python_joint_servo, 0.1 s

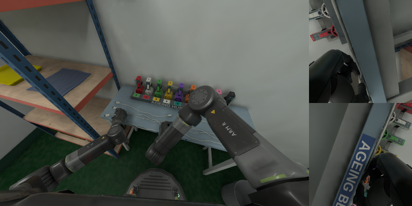R joints 83 -8 -142 105 31 -115 81, 394 -97 7, 44 -83 -35, 88 47 1, 0, tips 17 36 105, 18 57 107, 7 45 62, -10 43 56, -22 42 51. L joints 13 39 -46 113 -35 -69 7, 469 285 8, 50 77 -41, -84 54 0, 4, tips 17 -33 107, 18 -59 108, 6 -45 64, -10 -42 57, -22 -41 52. Torso joints 293. Base. Camera 89 7 581, 65 4 -76, 5 -100 0
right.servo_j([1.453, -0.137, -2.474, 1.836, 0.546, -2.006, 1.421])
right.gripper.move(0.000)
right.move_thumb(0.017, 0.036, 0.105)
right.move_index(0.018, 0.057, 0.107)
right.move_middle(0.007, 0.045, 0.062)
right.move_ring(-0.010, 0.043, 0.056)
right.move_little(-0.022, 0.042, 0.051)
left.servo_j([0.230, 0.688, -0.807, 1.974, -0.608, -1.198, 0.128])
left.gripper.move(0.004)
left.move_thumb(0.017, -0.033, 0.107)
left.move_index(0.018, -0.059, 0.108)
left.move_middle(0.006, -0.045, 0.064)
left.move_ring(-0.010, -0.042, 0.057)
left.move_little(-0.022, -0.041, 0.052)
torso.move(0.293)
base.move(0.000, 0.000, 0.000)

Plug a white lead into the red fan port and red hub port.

right.servo_j([1.494, -0.014, -2.361, 1.949, 0.511, -1.955, 1.417])
right.move_thumb(0.018, 0.048, 0.100)
right.move_index(0.020, 0.047, 0.102)
right.move_middle(0.007, 0.045, 0.063)
right.move_little(-0.021, 0.041, 0.051)
left.servo_j([0.255, 0.719, -0.751, 2.048, -0.422, -1.225, 0.095])
left.gripper.move(0.000)
left.move_thumb(0.018, -0.039, 0.105)
left.move_index(0.019, -0.053, 0.106)
left.move_ring(-0.010, -0.043, 0.056)
left.move_little(-0.022, -0.042, 0.052)
torso.move(0.291)
